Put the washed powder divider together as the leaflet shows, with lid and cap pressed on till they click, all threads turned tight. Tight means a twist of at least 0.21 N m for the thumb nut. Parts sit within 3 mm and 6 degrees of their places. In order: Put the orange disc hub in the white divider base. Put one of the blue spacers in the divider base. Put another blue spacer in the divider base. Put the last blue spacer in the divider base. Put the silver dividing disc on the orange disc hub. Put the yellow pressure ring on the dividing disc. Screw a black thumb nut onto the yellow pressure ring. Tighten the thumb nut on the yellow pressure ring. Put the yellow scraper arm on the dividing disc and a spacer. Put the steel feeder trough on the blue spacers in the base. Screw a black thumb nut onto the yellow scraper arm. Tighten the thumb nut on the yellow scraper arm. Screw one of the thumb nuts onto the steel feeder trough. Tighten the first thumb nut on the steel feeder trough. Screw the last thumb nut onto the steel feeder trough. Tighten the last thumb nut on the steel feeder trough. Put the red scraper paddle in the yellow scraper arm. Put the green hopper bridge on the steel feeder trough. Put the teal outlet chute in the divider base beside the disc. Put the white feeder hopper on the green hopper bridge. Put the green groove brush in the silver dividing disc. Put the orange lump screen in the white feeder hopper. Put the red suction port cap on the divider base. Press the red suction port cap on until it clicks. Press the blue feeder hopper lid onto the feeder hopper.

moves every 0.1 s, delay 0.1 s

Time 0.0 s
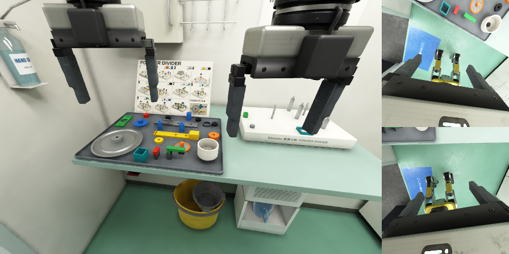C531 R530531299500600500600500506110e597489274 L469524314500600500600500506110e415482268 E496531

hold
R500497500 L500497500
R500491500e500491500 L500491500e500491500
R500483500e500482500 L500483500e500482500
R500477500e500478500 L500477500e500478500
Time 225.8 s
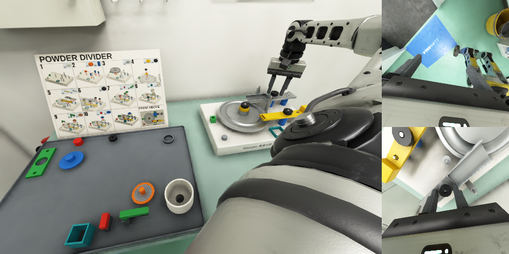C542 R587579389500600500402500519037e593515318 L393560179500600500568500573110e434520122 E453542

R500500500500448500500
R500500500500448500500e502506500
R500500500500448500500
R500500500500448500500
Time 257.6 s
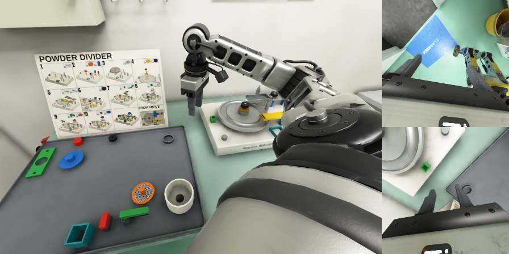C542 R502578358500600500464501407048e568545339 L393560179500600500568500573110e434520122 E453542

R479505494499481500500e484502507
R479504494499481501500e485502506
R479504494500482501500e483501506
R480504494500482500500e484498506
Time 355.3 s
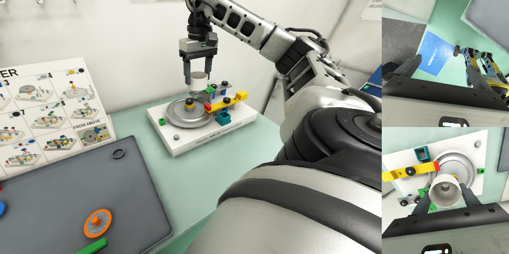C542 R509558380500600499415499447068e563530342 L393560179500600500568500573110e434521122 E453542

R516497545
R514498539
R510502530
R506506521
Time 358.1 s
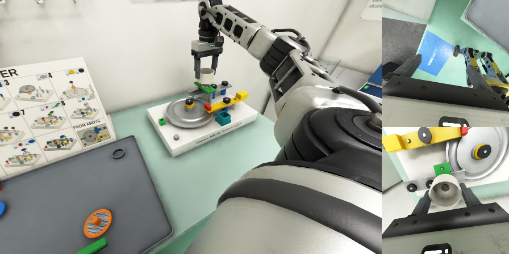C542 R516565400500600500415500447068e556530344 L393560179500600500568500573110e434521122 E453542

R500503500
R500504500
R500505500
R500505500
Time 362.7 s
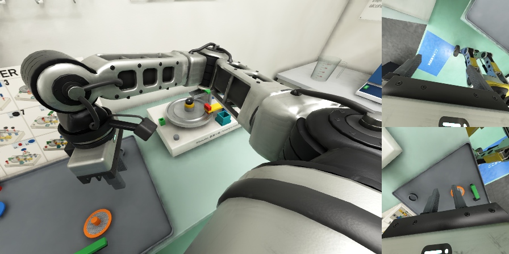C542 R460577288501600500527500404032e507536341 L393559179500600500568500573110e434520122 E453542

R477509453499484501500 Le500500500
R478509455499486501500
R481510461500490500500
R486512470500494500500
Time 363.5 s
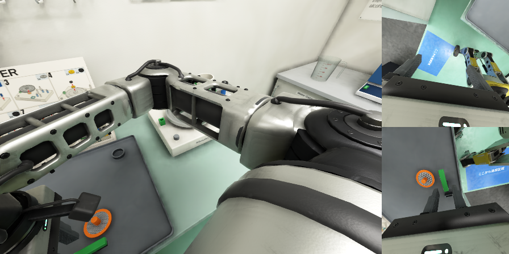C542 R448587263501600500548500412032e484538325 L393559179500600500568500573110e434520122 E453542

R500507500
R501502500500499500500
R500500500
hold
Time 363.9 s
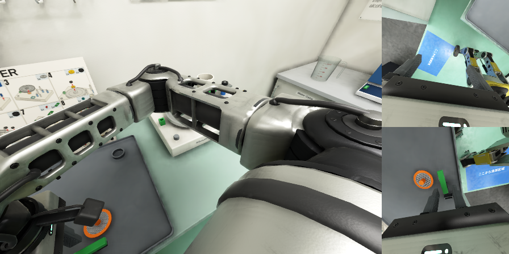C542 R448589263500600500549500413032e484540325 L393559179500600500568500573110e434520122 E453542

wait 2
R499503501
R498507502500499501500
R498510502
R499511500
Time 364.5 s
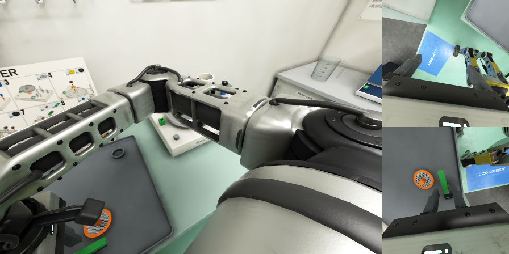C542 R447591263500600500550500413032e484541325 L393559179500600500568500573110e434520122 E453542

R500510500
R500508500
R500505500
R500503500
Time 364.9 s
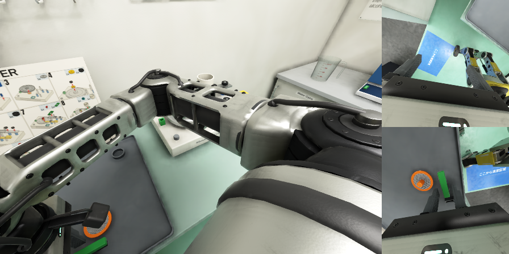C542 R447595263500600500550500413032e485543325 L393559179500600500568500573110e434520122 E453542

R500502500
hold
hold
R500500500500500500468
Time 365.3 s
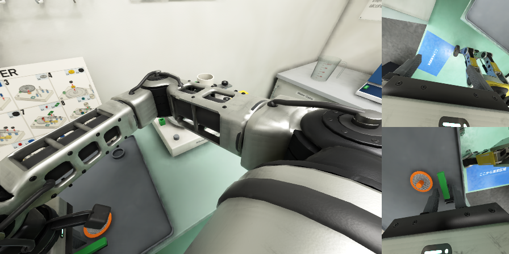C542 R447596263500600500550500413032e485543325 L393559179500600500568500573110e434520122 E453542

hold
hold
hold
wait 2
R500491500
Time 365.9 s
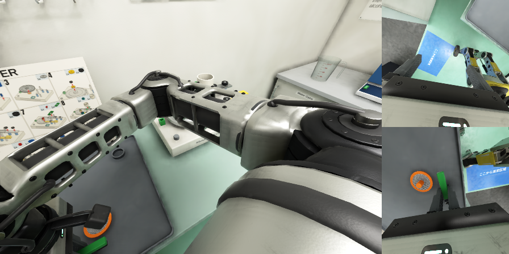C542 R447596263500600500550500413013e485543325 L393559179500600500568500573110e434520122 E453542

R500481500
R501473501
R501471504
R503477512
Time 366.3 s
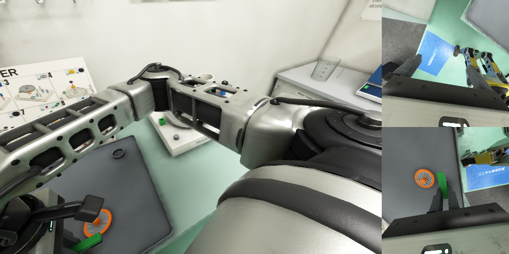C542 R447585264499600500550500413013e485538326 L393559179500600500568500573110e434520122 E453542

R506485521
R510490533
R512493543
R514493548500499499500
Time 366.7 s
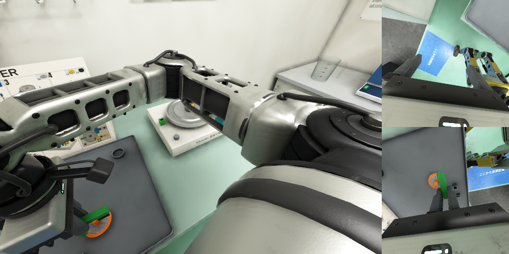C542 R451581275499600500550500413013e491535332 L393559179500600500568500573110e434520122 E453542

R515493550
R515493550
R515493550
R515493551
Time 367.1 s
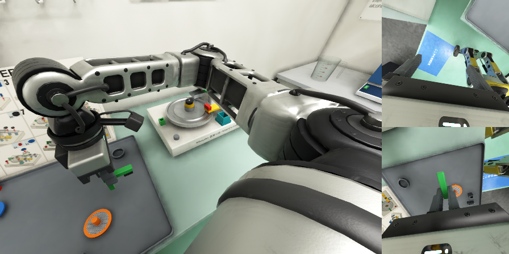C542 R458577300500600500551500414013e514534343 L393559179500600500568500573110e434520122 E453542

R514493551
R514493551
R515494551
R515493550
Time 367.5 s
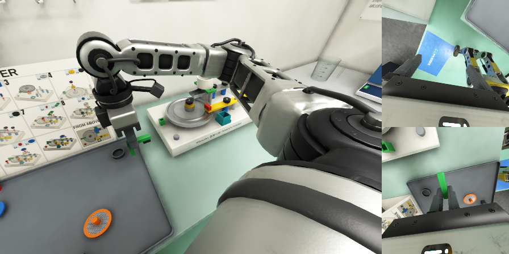C542 R465574322500600500550500414013e531534347 L393559179500600500568500573110e434520122 E453542

R514493550
R514493551
R514493550
R513494545
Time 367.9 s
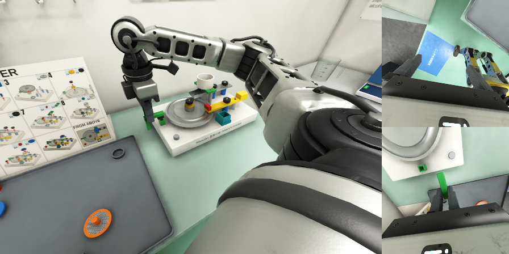C542 R471571344500600499550499414013e541533347 L393559179500600500568500573110e434520122 E453542

R511496539
R509500530
R506504522
R504511513
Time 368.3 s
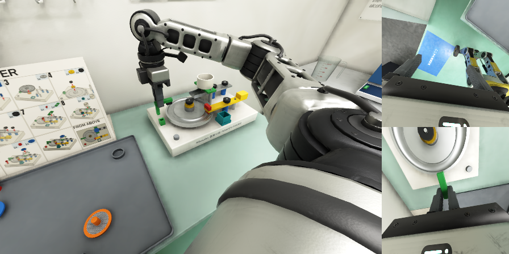C542 R475571358500600500551500414013e544533346 L393559179500600500568500573110e434520122 E453542

R502515506
R501514502
R500509500
R499504500
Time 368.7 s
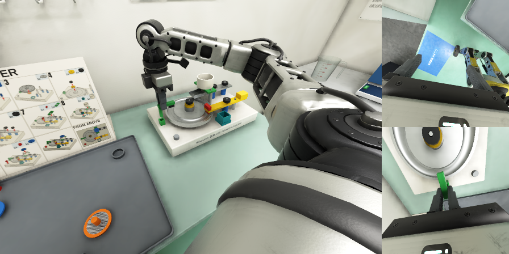C542 R476576360500600500550500414013e545535346 L393559179500600500568500573110e434520122 E453542

hold
hold
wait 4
R500501499500501500500
R500503499501502499500
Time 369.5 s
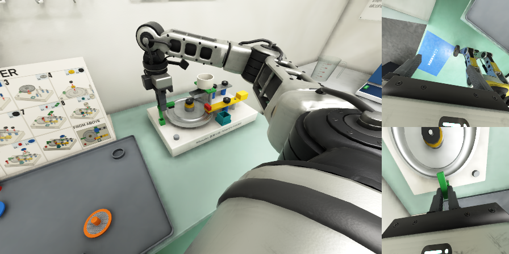C542 R476577360500600500550500413013e545535346 L393559179500600500568500573110e434520122 E453542

R500505499502502498500
R499505499
R500505500
R500505501
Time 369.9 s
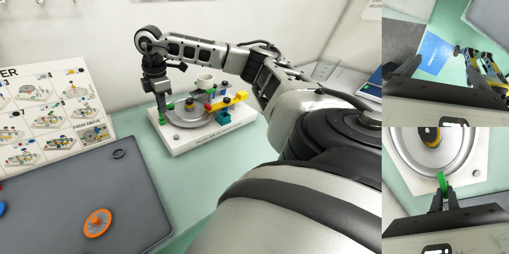C542 R475579360502600502549500413013e544535346 L393559179500600500568500573110e434520122 E453542

R500505500
R500505500
R500505500
R500505500
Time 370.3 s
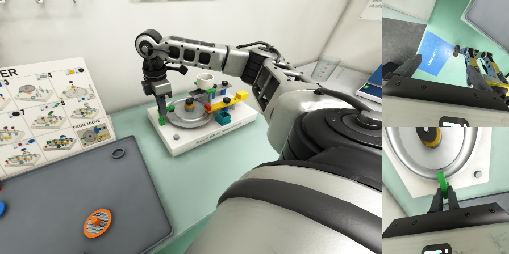C542 R475581360502600502549501413013e545536346 L393559179500600500568500573110e434520122 E453542

R500505500
R500505500
R500505500
R500505500
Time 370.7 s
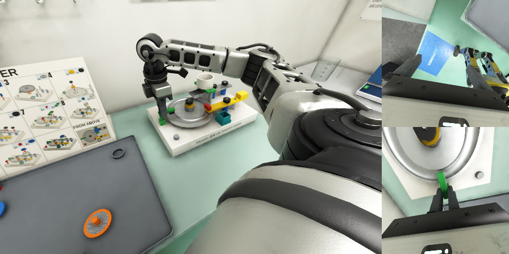C542 R476583360502600502549500413013e545537346 L393559179500600500568500573110e434520122 E453542

R500504500
R500503500
hold
hold
R500502500499500500510
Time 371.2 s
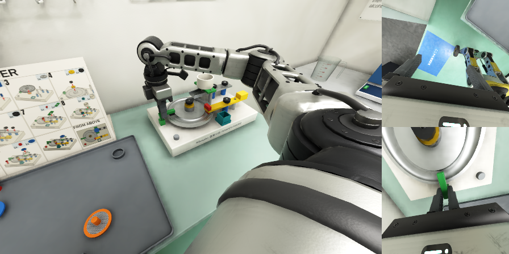C542 R475584360502600502548501413013e545537346 L393559179500600500568500573110e434520122 E453542

hold
R500501500
hold
R500494500
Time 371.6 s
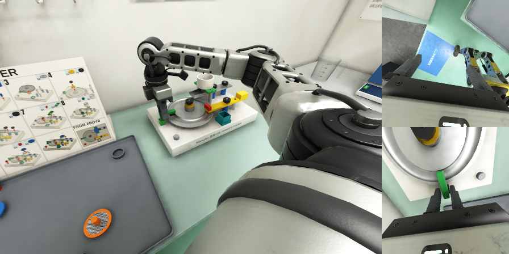C542 R476585360502600501548500413023e545538346 L393559179500600500568500573110e434520122 E453542

R500486500
R499480498
R497478494
R494482486500500500509
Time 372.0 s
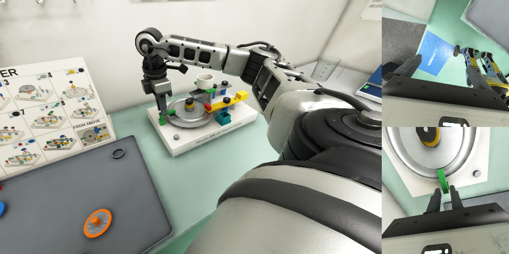C542 R475578359502600501548500413023e545536346 L393559179500600500568500573110e434520122 E453542

R490489475
R486496464499501500500
R483501456499501501500e486497501
R481506451e483500501
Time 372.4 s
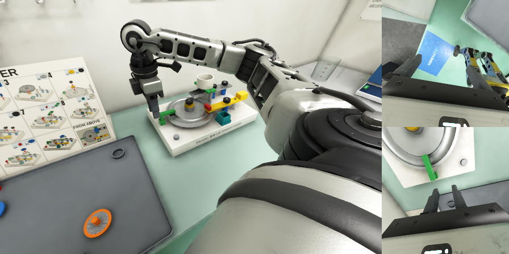C542 R469575344501600500548500412032e539534347 L393559179500600500568500573110e434520122 E453542

R481508450 Le500500500
R480509450499501500500
R480509450
R481511450
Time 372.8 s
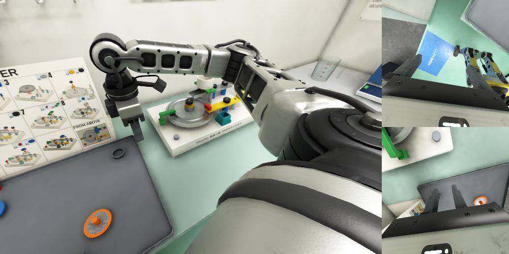C542 R460578322501600500547500412032e527535346 L393559179500600500568500573110e434520122 E453542

R481509450
R481509450
R481509451499501500500
R481509452
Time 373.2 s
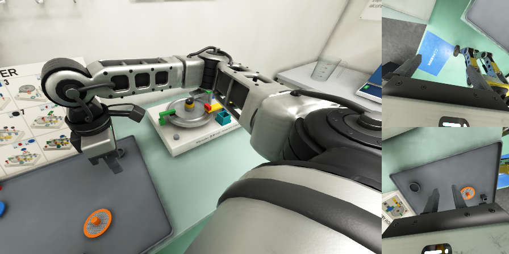C542 R452582300501600500546499411032e510538342 L393559179500600500568500573110e434520122 E453542

R482509453500501501500
R484510459
R488511469
R492513480
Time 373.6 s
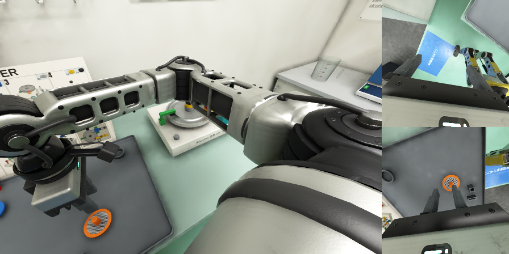C542 R445587282500600500546500411032e495540334 L393559179500600500568500573110e434520122 E453542

R496517490
R498516496
R500511499
R500507500
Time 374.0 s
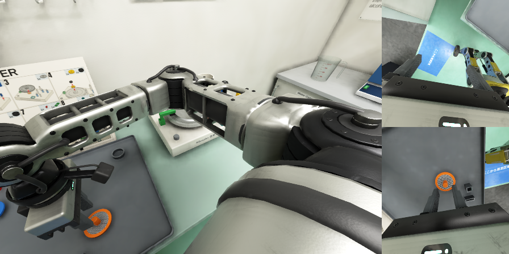C542 R444593279500600500546500411032e493543332 L393559179500600500568500573110e434520122 E453542

hold
hold
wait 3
R501504501
R502508501
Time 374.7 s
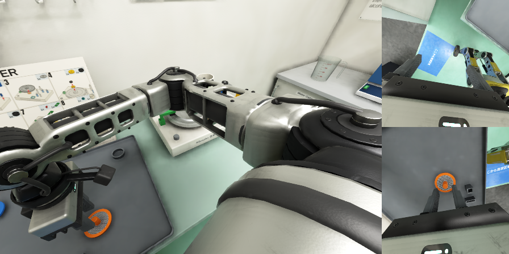C542 R444594279500600500546500411032e493544332 L393559179500600500568500573110e434520122 E453542

R502512500
R501513500
R501511500
R500508500
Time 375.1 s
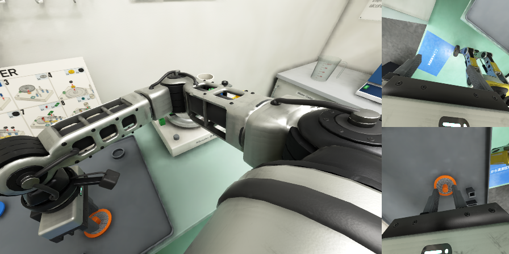C542 R445599280500600500546500411032e494547332 L393559179500600500568500573110e434520122 E453542

R500506500
R500504500
R500502500
hold
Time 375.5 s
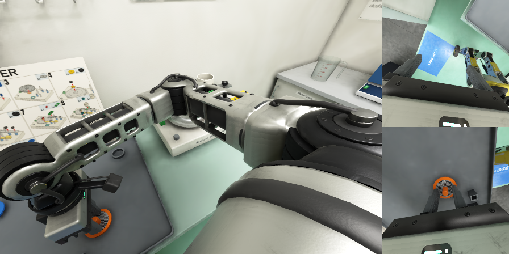C542 R445601280500600500546500411032e494548332 L393559179500600500568500573110e434520122 E453542

R500500500500500500468
hold
hold
hold
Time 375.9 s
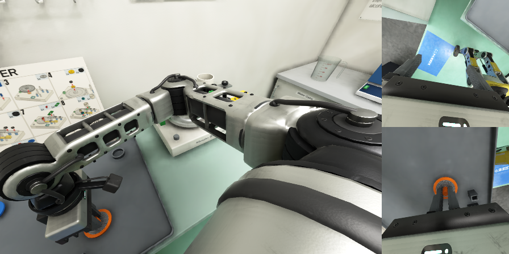C542 R445601280500600500546500411013e494548332 L393559179500600500568500573110e434520122 E453542

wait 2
R501491501
R502482502
R507480506
R514482510
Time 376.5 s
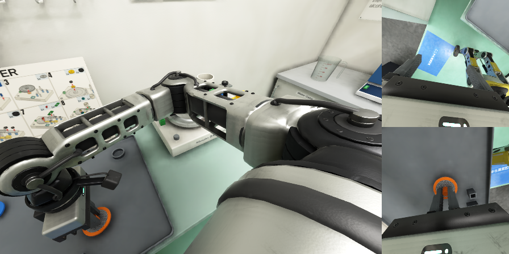C542 R445597280500600500546500411013e495545333 L393559179500600500568500573110e434520122 E453542

R525486518
R534488525
R541490529
R543490530
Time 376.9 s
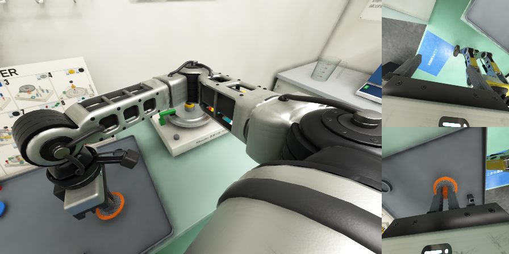C542 R458590289500600500546500411013e511542342 L393559179500600500568500573110e434520122 E453542

R544489529
R544489529
R545489529
R545489528501501499500
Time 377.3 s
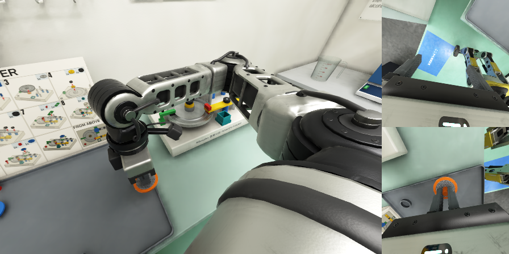C542 R477586302500600500546500411013e537539347 L393559179500600500568500573110e434520122 E453542

R545490527
R546490527
R547489527
R547489526
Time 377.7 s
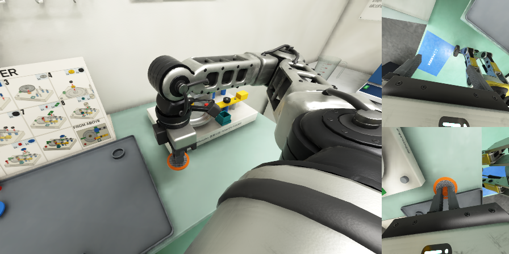C542 R495582312500600500545500411013e559536343 L393559179500600500568500573110e434520122 E453542

R547489526
R547489525
R547489524
R548489524e541496454
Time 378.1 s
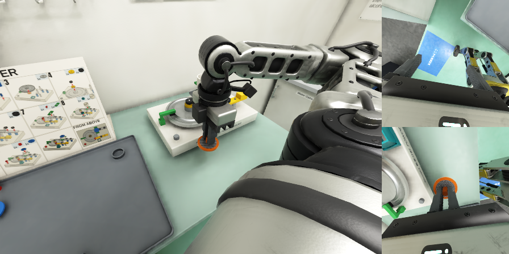C542 R518576325500600500545500411013e592530322 L393559179500600500568500573110e434520122 E453542

R548489524500500500500
R548490522
R549490521
R549489521
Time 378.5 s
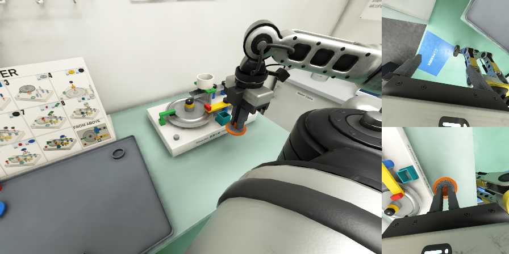C542 R539572335499600500545500410013e604529302 L393560179500600500568500573110e434520122 E453542

R549489521e511489468
R549489520e508480470
R549489519
R549489519
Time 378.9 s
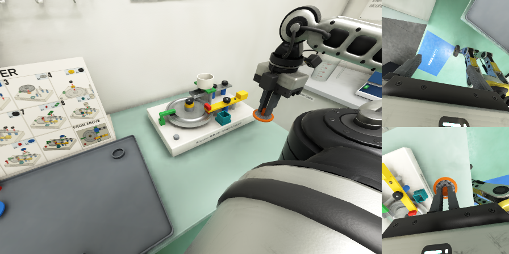C542 R561567344500600500545500410013e608524289 L393560179500600500568500573110e434520122 E453542

R550490518e502492486
R550489518500501499500e500486490
R550489517
R550489516
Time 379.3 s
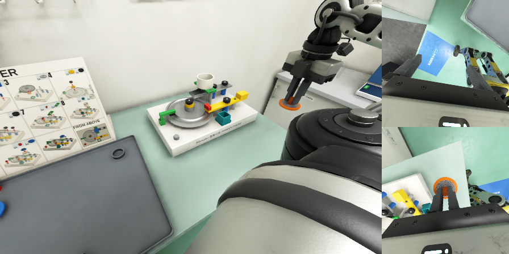C542 R583562351500600500544500410013e609520285 L393559179500600500568500573110e434520122 E453542

R551490516
R550490515e496487507
R545491513e495486508
R539492511e496494510
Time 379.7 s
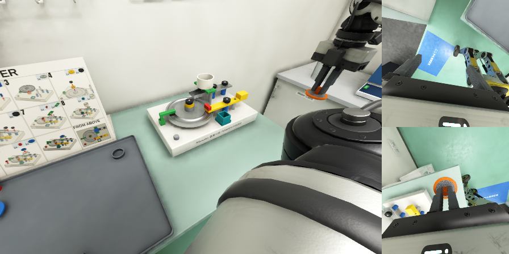C542 R605557358500600500544500410013e607515288 L393559179500600500568500573110e434520122 E453542

R530496509
R521500507
R513503504
R507504502
